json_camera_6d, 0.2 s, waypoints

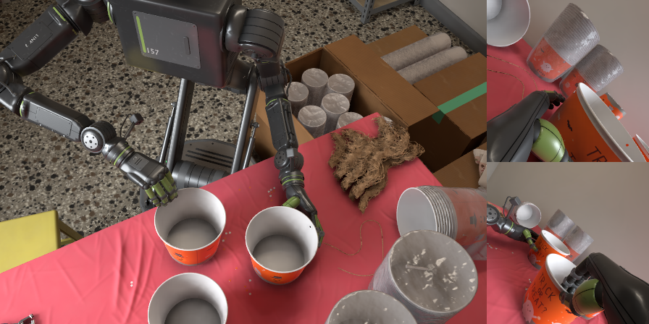R -180 81 1172, 41 73 54, 74 8 -67, 0, tips 15 39 124, 21 52 126, 5 49 125, -13 48 122, -28 49 110. L 116 183 1193, -51 76 -40, -86 -43 27, 96, tips 15 22 118, 21 -114 119, 4 -116 120, -13 -116 116, -28 -113 96. Camera 1154, 1 -56 -83
{"right": {"position": [-0.180, 0.081, 1.172], "rotation": [0.534, -0.675, 0.509, 0.740, 0.083, -0.667], "gripper": 0.000, "thumb": [0.015, 0.039, 0.124], "index": [0.021, 0.052, 0.126], "middle": [0.005, 0.049, 0.125], "ring": [-0.013, 0.048, 0.122], "little": [-0.028, 0.049, 0.110]}, "left": {"position": [0.116, 0.183, 1.193], "rotation": [-0.037, -0.480, -0.877, -0.859, -0.433, 0.273], "gripper": 0.096, "thumb": [0.015, 0.022, 0.118], "index": [0.021, -0.114, 0.119], "middle": [0.004, -0.116, 0.120], "ring": [-0.013, -0.116, 0.116], "little": [-0.028, -0.113, 0.096]}}

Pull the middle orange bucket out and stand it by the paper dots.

{"right": {"position": [-0.179, 0.082, 1.176], "rotation": [0.534, -0.675, 0.509, 0.740, 0.083, -0.667], "gripper": 0.000, "thumb": [0.013, 0.049, 0.120], "index": [0.020, 0.045, 0.124], "middle": [0.005, 0.047, 0.123], "ring": [-0.012, 0.046, 0.121], "little": [-0.028, 0.049, 0.110]}, "left": {"position": [0.116, 0.183, 1.193], "rotation": [-0.036, -0.480, -0.877, -0.859, -0.433, 0.272], "gripper": 0.096, "thumb": [0.015, 0.022, 0.117], "index": [0.021, -0.114, 0.119], "middle": [0.004, -0.116, 0.119], "ring": [-0.013, -0.116, 0.116], "little": [-0.028, -0.113, 0.096]}}
